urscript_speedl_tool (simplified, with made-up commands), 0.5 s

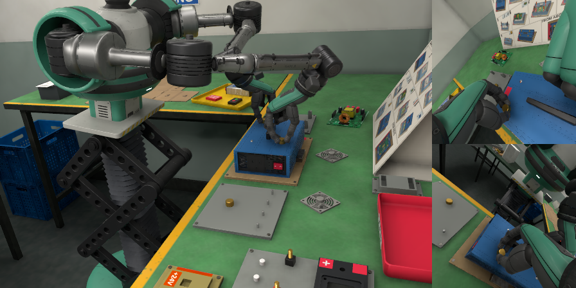R 140 400 906, 1 100 0, -94 0 35, 9, tips 17 34 124, 24 58 124, 6 59 125, -10 43 56, -22 42 51. L 111 403 1064, 1 100 0, -82 1 -57, 9, tips 12 -35 124, 24 -57 125, 7 -60 125, -10 -43 56, -22 -42 51. Base. Camera 492, -3 41 91, 100 8 0

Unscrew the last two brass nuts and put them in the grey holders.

right: speedl(in_tool([0.001, 0.000, 0.000, 0.01, 0.01, -0.17]), a=5)
right: rq_move(255)
right: set_thumb([-0.002, -0.004, 0.002])
right: set_index([0.001, 0.004, 0.003])
right: set_middle([0.001, 0.002, 0.001])
right: set_ring([0.000, 0.000, 0.000])
right: set_little([0.000, 0.000, 0.000])
left: speedl(in_tool([0.001, 0.000, 0.000, 0.00, 0.00, -0.17]), a=5)
left: rq_move(255)
left: set_thumb([0.005, 0.003, 0.002])
left: set_index([0.000, 0.000, 0.000])
left: set_middle([0.000, -0.004, 0.002])
left: set_ring([0.000, 0.000, 0.000])
left: set_little([0.000, 0.000, 0.000])
set_base([0.000, 0.000, 0.000])
